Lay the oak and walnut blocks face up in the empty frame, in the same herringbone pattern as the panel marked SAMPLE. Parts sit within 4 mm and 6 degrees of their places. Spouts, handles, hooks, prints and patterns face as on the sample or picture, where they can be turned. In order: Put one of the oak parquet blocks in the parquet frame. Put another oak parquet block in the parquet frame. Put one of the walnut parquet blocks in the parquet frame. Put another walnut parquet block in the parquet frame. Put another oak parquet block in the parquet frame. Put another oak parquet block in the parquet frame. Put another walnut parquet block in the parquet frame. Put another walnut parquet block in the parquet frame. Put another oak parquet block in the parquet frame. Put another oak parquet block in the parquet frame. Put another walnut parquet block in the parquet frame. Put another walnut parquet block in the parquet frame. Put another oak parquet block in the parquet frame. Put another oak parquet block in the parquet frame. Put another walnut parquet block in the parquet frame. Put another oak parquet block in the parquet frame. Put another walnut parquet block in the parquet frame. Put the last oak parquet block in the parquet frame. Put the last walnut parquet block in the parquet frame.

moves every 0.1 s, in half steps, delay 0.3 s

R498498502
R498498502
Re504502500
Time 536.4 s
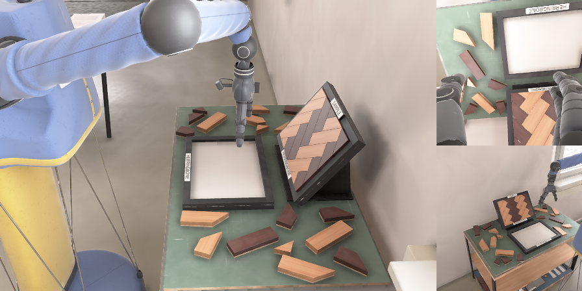C534 R517691561500600500514500599152t500408677i515590678m485590678e473575467

Re506498500
Re508496499
Re508494499
Re510492501
R498500502e512490501
R498500502e512490501
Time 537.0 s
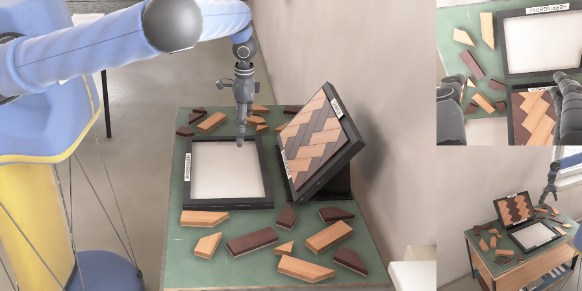C534 R517691561500600500514500599152t500408677i515590678m485590678e474573467

Re512490501
Re512490501
Re512488501
Re510488501
R498498504e508490501
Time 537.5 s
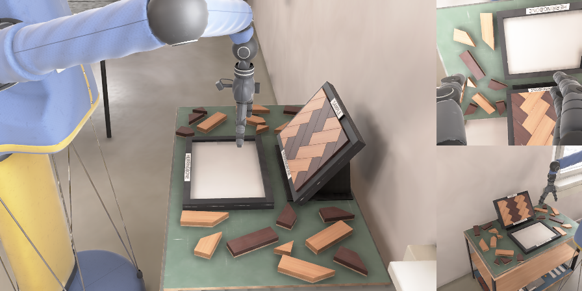C534 R517692561500600500514500599152t500408677i515590678m485590678e477569468

Re508492501
R498496502e506494500
Re506496498
R498496502
hold
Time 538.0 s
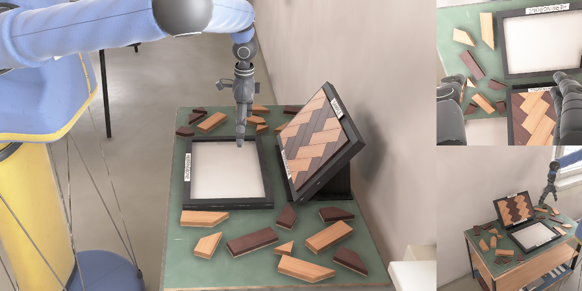C534 R517691561500600500513500599152t500408677i515590678m485590678e479565468

hold
hold
hold
hold
R496498500
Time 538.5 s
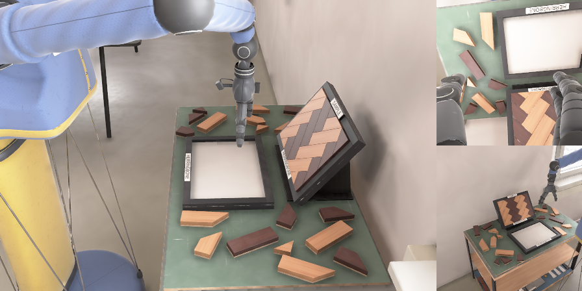C534 R517691561500600500513500599152t500408677i515590678m485590678e480565468

R496498494 B500501502
R495498488500502500500 B501502504
R493496483 B502503506
R490498477500504500500 B502504507
R490498471 B502505509
R487498465498504500500e487500467 B503506511
R487496459498506500500e483494461 B503507513
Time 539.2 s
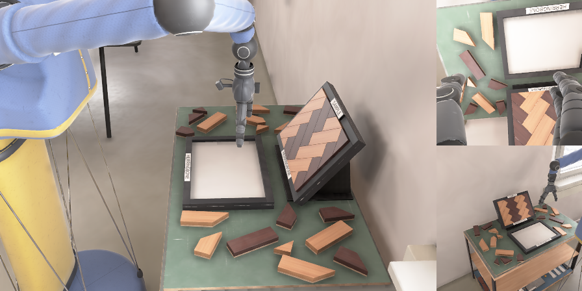C534 R517691560500600500513500599152t500408677i515590678m485590678e481565467

R484496453500506500500 B504508514
R482498447500506500500 B504509516
R481498441500508500500 B504510517
R481498437498508500500 B505511519
R479498436498508500500e469500440 B505511520
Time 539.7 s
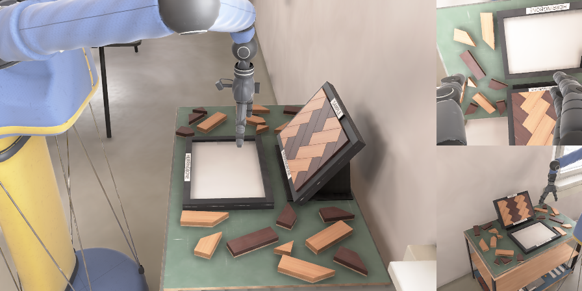C534 R517691560500600500514500599152t500408677i515590678m485590678e483564466

R479498434498508500500e465498435 B505511521
R476496428500508500500e460502429 B505512522
R476496424500510500500e458506425 B506513523
R476498422498510500500e458508425 B506513523
R475498420498510500500e456510427 B506513524
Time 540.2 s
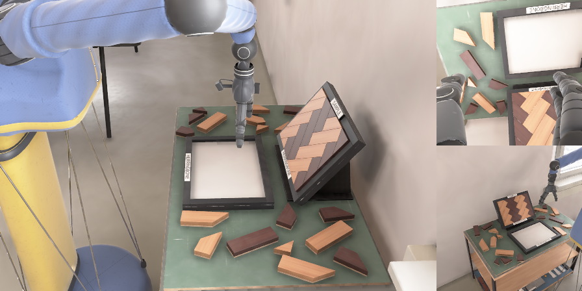C534 R517691560500600500514500599152t500408677i515590678m485590678e486565465

R473498418498510502500e451508422 B506514525
R473496418500510500500e447508420 B506514525
R473496418500510500500e445510420 B506514525
R473496418498510500500e445510418 B506514525
R473498418498510500500e446516424 B506514525
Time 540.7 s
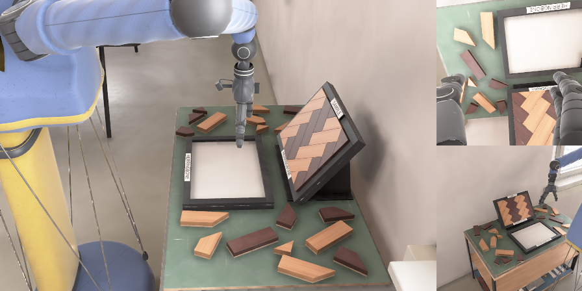C534 R517692560500600500514500599152t500408677i515590678m485590678e489566464

R473498420498510500500e444516422 B506513524
R473498420498510500500e442514422 B506513524
R474498422500508500500 B506513524
R476498426498508500500 B506513523
R476496428498508502500 B506512522
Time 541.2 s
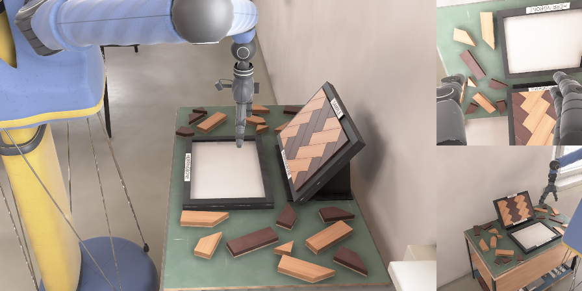C534 R517691560501600500514500599152t500408677i515590678m485590678e489569463

R478496432498510502500 B505512520
R479498436500508500500e443520436 B505511520
R479498440498508500500e447518440 B505510519
R481496443498506500500e452520450 B505509517
R484498447498506500500e454522452 B504509515
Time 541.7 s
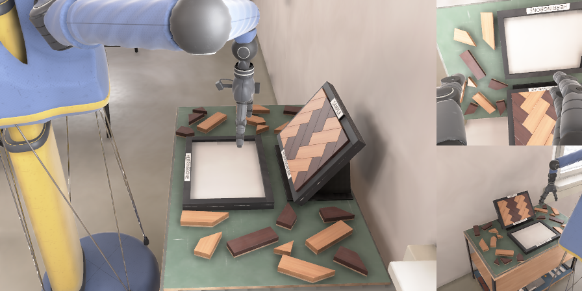C534 R517692560500600500514500599152t500408677i515590678m485590678e487574462

R484496453500506500500e454520456 B503508514
R485496461500506500500 B503507513
R485498465 B503506511
R490498471498504500500 B502505509
R492498477 B502504508
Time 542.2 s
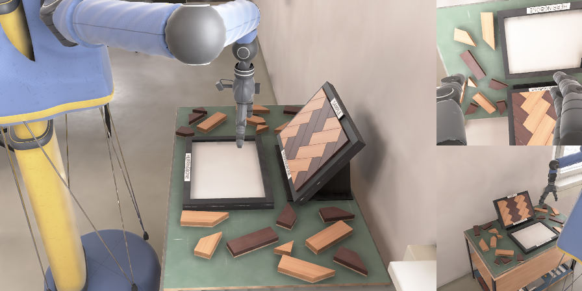C534 R517691560500600501514499599152t500408677i515590678m485590678e484579462

R493496483 B502503506
R495498490 B501502503
R496496496500502498500
hold
R496496500
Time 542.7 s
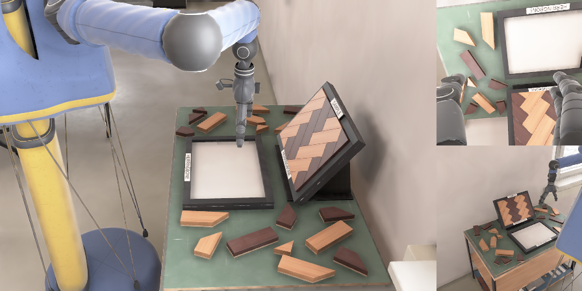C534 R517691561500600500513500599152t500408677i515590678m485590678e483582463

hold
hold
hold
hold
hold
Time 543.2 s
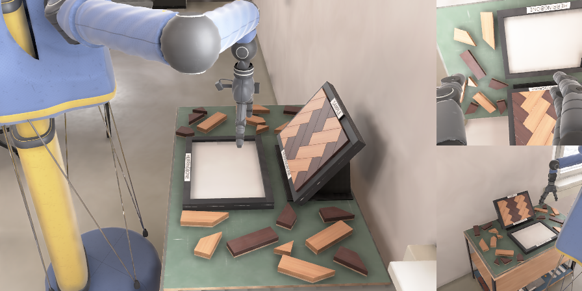C534 R517691560500600500514500599152t500408677i515590678m485590678e483582462

hold
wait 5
R503506492500498500500t500501500i500499500m500499500
R510520479500496500500t500510500i500490500m500490500
R523540458500492500500t500512500i500488500m500488500
R533558439500488500500t500511500i500489500m500489500
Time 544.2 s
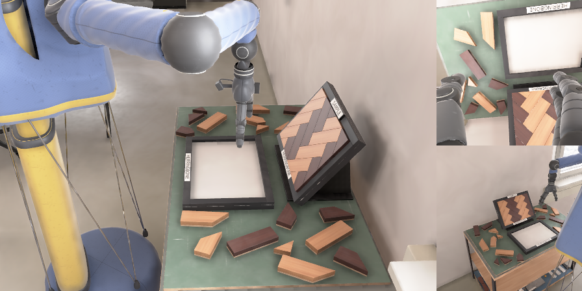C534 R517692560500600500513500599152t500408677i515590678m485590678e483582462

R542574424500482498500t500508499i500490499m500490499
R547582416500476498500t500507500i500489500m500489500e461540467
R549584412500474498500t500506500i500489500m500489500e466532473
R551584412500472498500t500506500i500489500m500489500
R549584412500470498500t500507500i500489500m500489500
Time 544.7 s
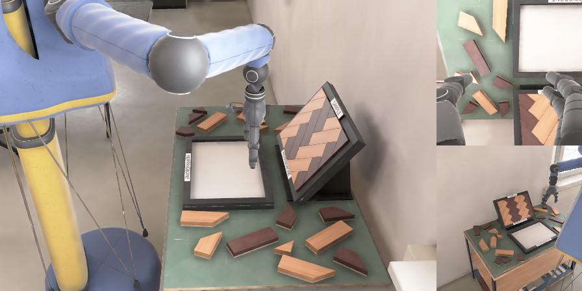C534 R527709543499600500500500600125t500424677i515572678m485572678e475592455

R549584410500468498500t500507500i500489500m500489500
R551586410500470496500t500508500i500489500m500489500
R549586412500472496500t500508500i500488500m500488500e504512504
R546584418500474496500t500509499i500488497m500488497
R544580428500478496500t500509500i500488492m500488492
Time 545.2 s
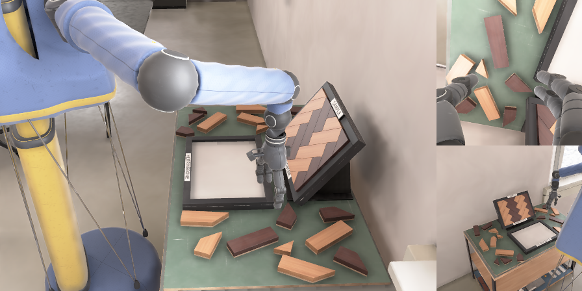C534 R541732519499600501473499596100t500434677i515556678m485556678e471598452

R532572445498484496500t500509500i500488486m500488486
R521562464498490496500t500509500i500488485m500488485
R511544483500494498500t500511495i500490489m500489489
R504526496500496498500t500512490i500497495m500497495
R498510502t500512485i500498498m500498498
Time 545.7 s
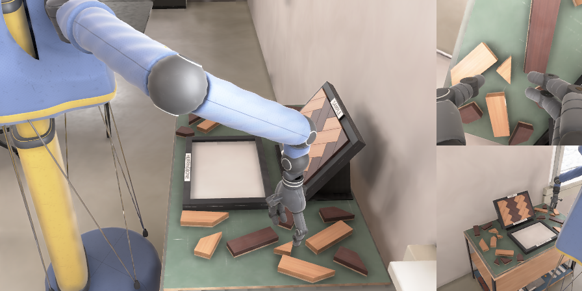C534 R550754501499600500457500590067t500447677i515536666m485536666e477601456

Rt500512486i500497500m500498500
Rt500510491m500497500
Rt500504500i500498499m500498499
Rt500502503i500494498m500494498
Rt500498500i500499500m500499500
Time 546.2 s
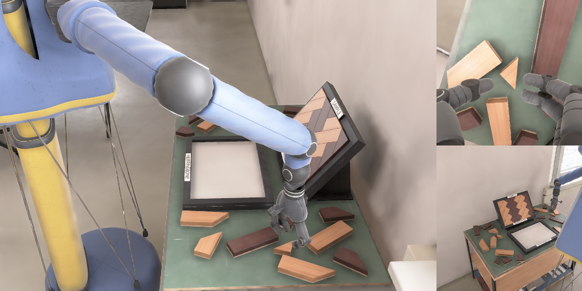C534 R551758501500600500455500589041t500466660i515530660m485530660e479602457

R496494502t500500497
R496492502t500502497i500502501m500502501
hold
Ri500501500
hold
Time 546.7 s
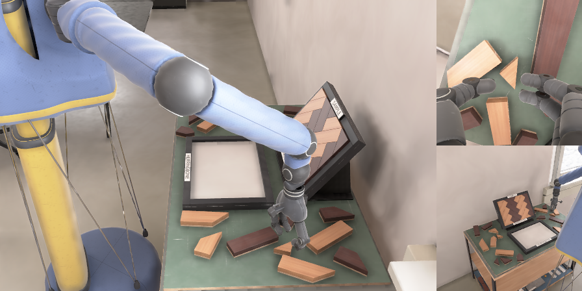C534 R551757501500600500455500589038t500467659i515528660m485528660e478602457

hold
R496506500t500506500i500495500m500495500
R494518500t500508500e507516507
R494532498t500505500i500495500m500495500e509528507
R496538498t500503500i500495500m500495500e507530507
R498530500t500501500i500495500m500495500e511526509
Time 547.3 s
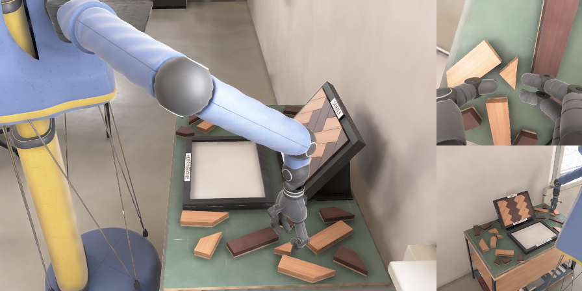C534 R551759501500600500455500589030t500473659i515526660m485526660e479603457

R498516502t500502500e509518507
R496506500t500503500
R496498500t500500499
Rt500503498i500496499m500496499
Rt500500499i500499500m500499500
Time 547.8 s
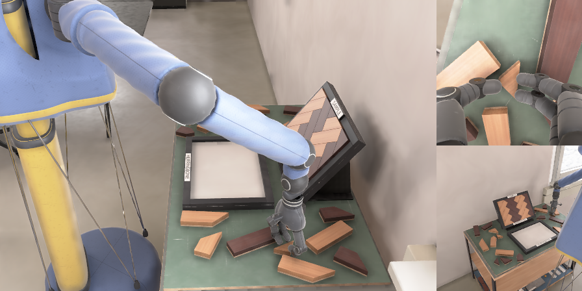C534 R550767500500600500455500589020t500477659i515520660m485520660e480608458

Rt500503499i500497499m500497499
R498500502t500501501i500501500m500501500
R498504502e506514505
R498506500e500516502
R498506500e500514502
R498504500e506510505
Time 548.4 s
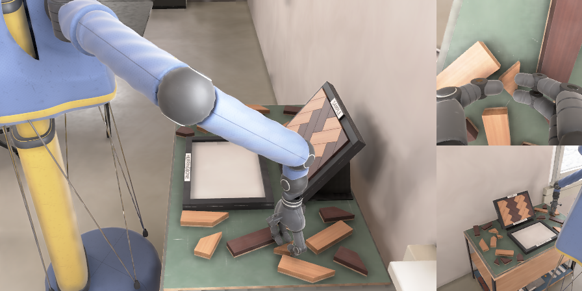C534 R550767500500600500455500589015t500480658i515518660m485517659e480609458

R498496500e504502504
R498496502i500501501m500501501
R498496502
hold
hold
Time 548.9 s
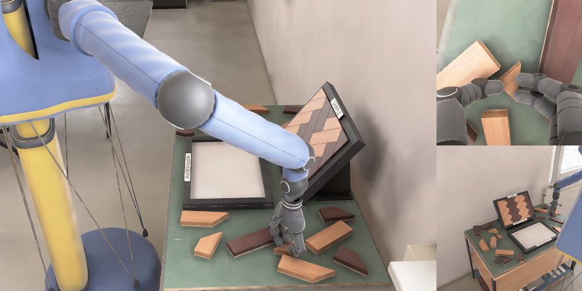C534 R551768500500600500455500589016t500480658i515518660m485518659e480610458

hold
R496496504
R496494504t500496500i500505500m500504500
R496494504t500490501i500510500m500510500
hold
Rt500493500
hold
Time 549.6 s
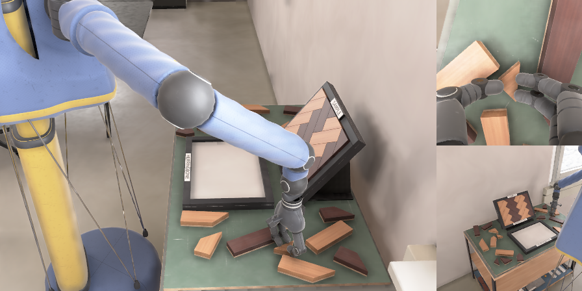C534 R550768500500600500455500589020t500478658i515521660m485521660e479610458

hold
hold
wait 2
R498500500
R498504500t500506500i500496500m500496500
Rt500507500i500489500m500489500
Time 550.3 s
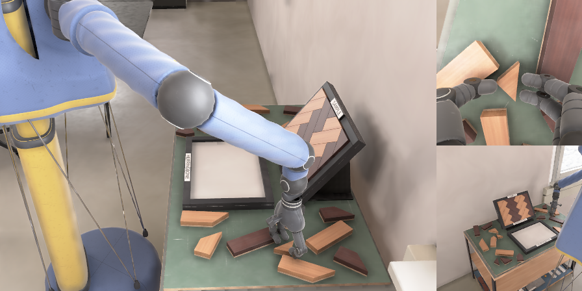C534 R550768501500600500455500589037t500469658i515529660m485529660e479610458

Rt500511501
Rt500501500i500499499m500499499
Rt500504498i500498497m500498497
Rt500506496i500496496m500496496
Rt500509496i500492497m500492497
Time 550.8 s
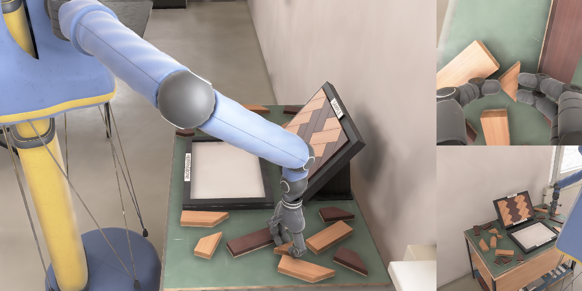C534 R550768501500600500455500589020t500478658i515521661m485521661e480610458

hold
Rt500505499i500494499m500494499
Rt500504500i500496500m500496500
Rt500495504i500503503m500503503
Rt500494505i500504504m500504504
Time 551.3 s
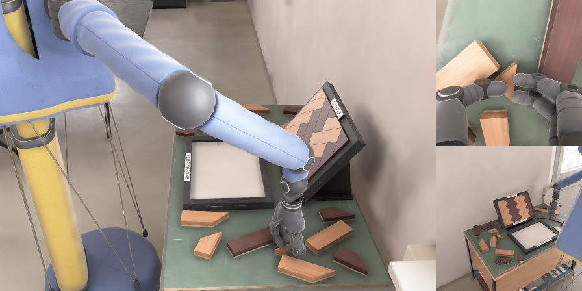C534 R550769500500600500455500589006t500486654i515514656m485514657e480611458

hold
Rt500491503i500508502m500508502
Rt500484502i500516501m500516501
Rt500482502i500518501m500518501e500512502
Rt500483502i500510500m500509500
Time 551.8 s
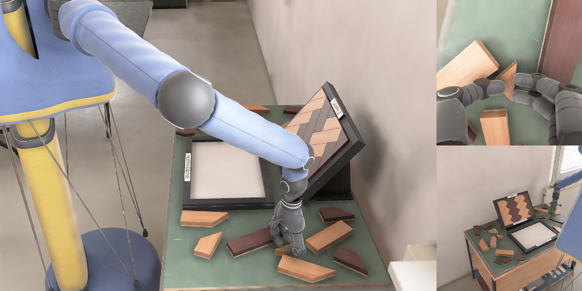C534 R550768501500600500455500589015t500480658i515518660m485519660e480610458

Rt500488502i500502500m500502500
Ri500498500m500498500
hold
Rt500499502
Rt500502502i500499500m500499500
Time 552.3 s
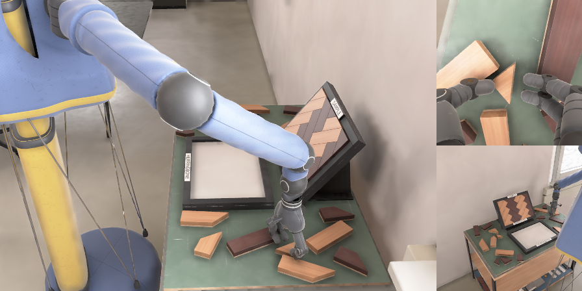C534 R550768500500600499455501589045t500463658i515531660m485530660e479611458

Rt500504502
Rt500505502
Rt500504502
Rt500503502
hold
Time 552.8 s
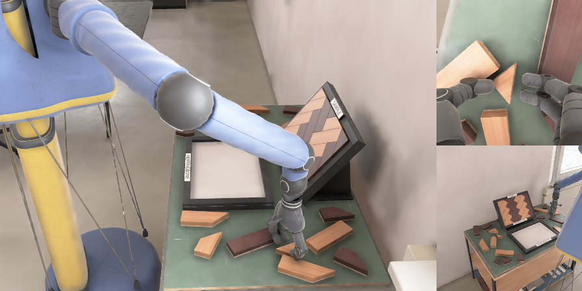C534 R550768500500600499455501589039t500467658i515529660m485529660e479611458

R496498502t500501502
R496492502
R496484502
R498472502
R498466502t500500499
R496470500t500500498
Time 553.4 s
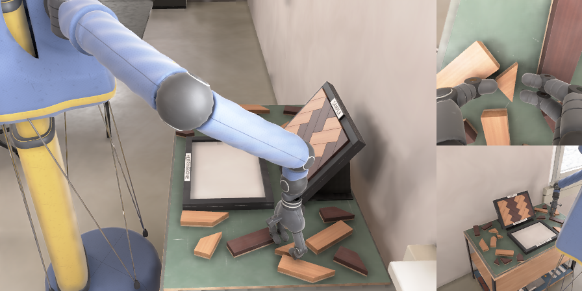C534 R550767500500600500455500589037t500469660i515529660m485529660e478611457

R496478500
R498486502
hold
hold
hold
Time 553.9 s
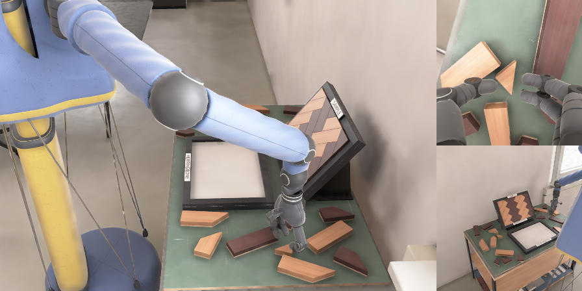C534 R550761500500600500455500589037t500469659i515529660m485529660e476609455

R500504496500502500500
R502514494500506500500
R502524494500508500500
R502530496500506498500
R500524498500504498500
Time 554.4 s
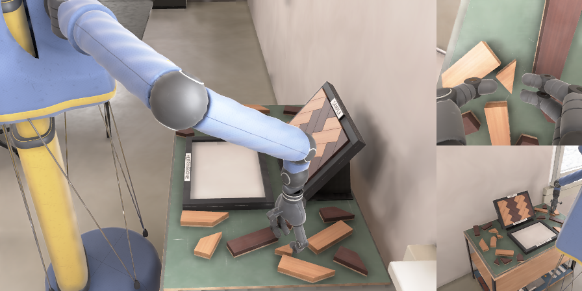C534 R551762500500600500456500590037t500469659i515529660m485529660e477610456

R498512500
R498504500
hold
hold
Rt500504500i500496500m500496500
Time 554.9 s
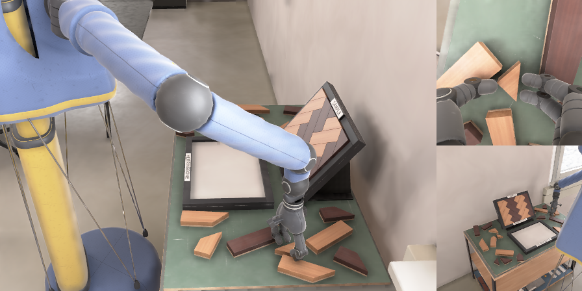C534 R551768499500600500460500592037t500469659i515529660m485529660e478612457

Rt500511500i500488500m500489500
Rt500502499i500498499m500498499
Rt500505498i500496498m500496498
Rt500505496
Rt500507497i500495498m500495498
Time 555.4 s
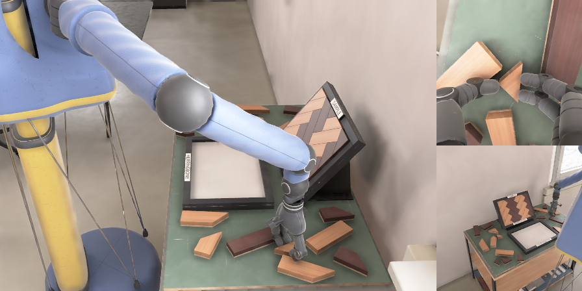C534 R551768499500600500460500592030t500472659i515525661m485525661e478612457

hold
Rt500508496i500494498m500494498
hold
R496494500t500509496i500493498m500493498
R498484500
R498468500
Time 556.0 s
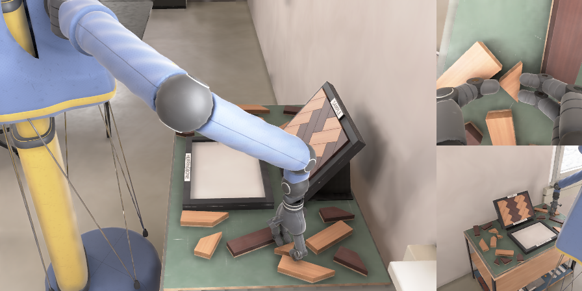C534 R551769499500600500460500591030t500473659i515525660m485525660e478612457

R496444502500498500500t500511495i500491496m500491496
R493430507500496500500
R478434522500492500500
R459450541500486502500
R439472565500476502500t500512494i500490496m500490496
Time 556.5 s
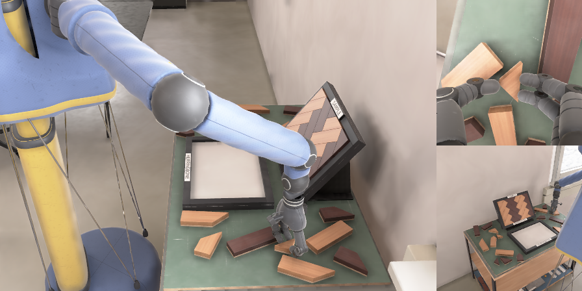C534 R551759499501600500458500591029t500473659i515525660m485525660e474609454

R420490581500468502500
R411500590500462500500
R409504592500460500500
R409504594500456500500e519504512
R409506592500454502500e528502518
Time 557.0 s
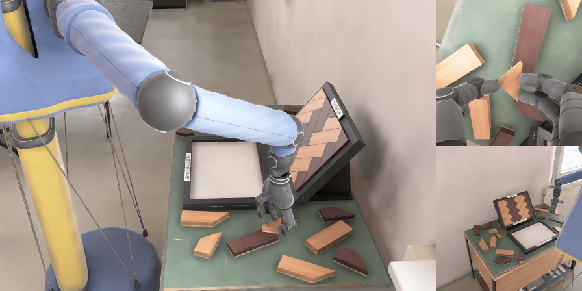C534 R537752514500600500441500581029t500473659i515525660m485525660e470608451

R411504592500454502500e532506521
R409504592500454502500e536510525
R409504592500454500500e541514531
R409506592502454500500e543518535
R407506592502456502500e554518548
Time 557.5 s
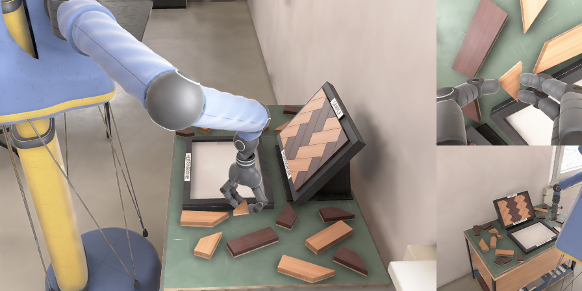C534 R514754538500600499414501551029t500473659i515525660m485525660e478610457

R409504590500460502500e561524555
R415502587500466502500e561528561
R422504579500470502500e560528565
R435504565500478500500
R446502553500486500500
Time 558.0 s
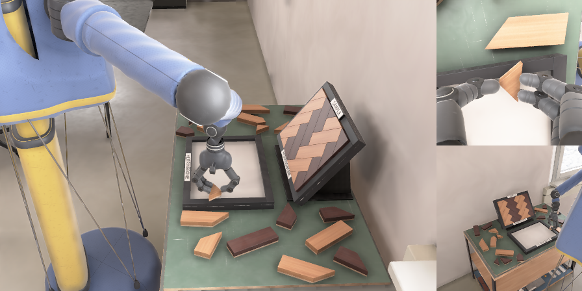C534 R490756562501600500401501513029t500473659i515525660m485525660e494616471

R465500535502492500500
R478498520502494502500
R489498509
hold
R498498502
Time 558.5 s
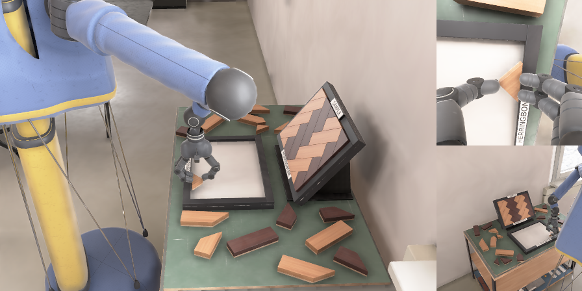C534 R477757576501600500400501498029t500473659i515525660m485525660e504622484

hold
hold
R498496498
R498498496
R498502498
R498506500
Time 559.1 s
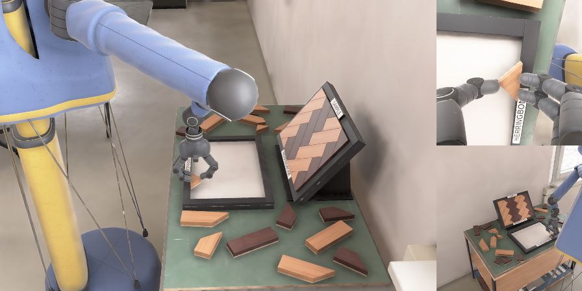C534 R476757576500600500400500497029t500473659i515525660m485525660e504622484

R498508502
R498510502
R498510502
R496508502
R496508502
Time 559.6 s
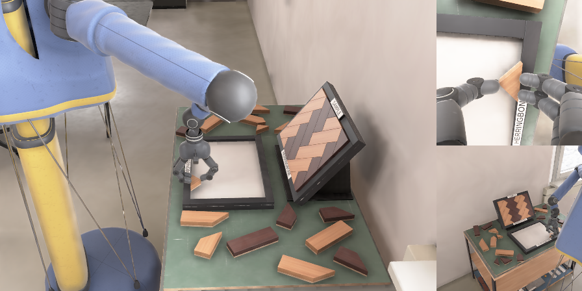C534 R476760576500600500400500497029t500473659i515525660m485525660e504623484

R496508502
R498506502
R498506502
R498506502
R498504502
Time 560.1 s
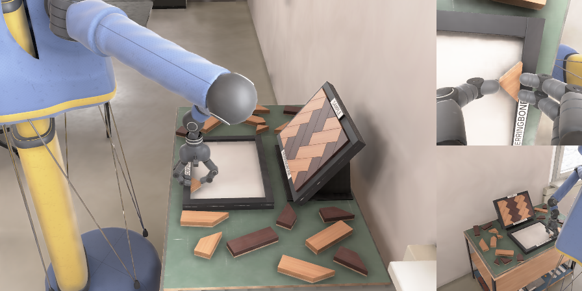C534 R476762576500600500400500497029t500473659i515525660m485525660e504625485

R498496500
hold
hold
R496498502
hold
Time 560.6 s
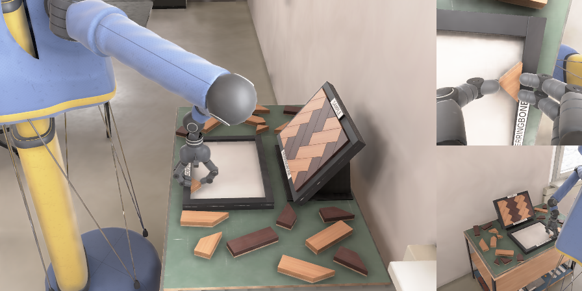C534 R476763576500600500400500497029t500473659i515525660m485525660e504625484

hold
Rt500507496i500495498m500495498
Rt500501500i500499500m500499500
Rt500498500i500501500m500501500
Rt500497500i500503500m500503500
Rt500496500i500504500m500504500
Ri500503500m500503500
Rt500499500
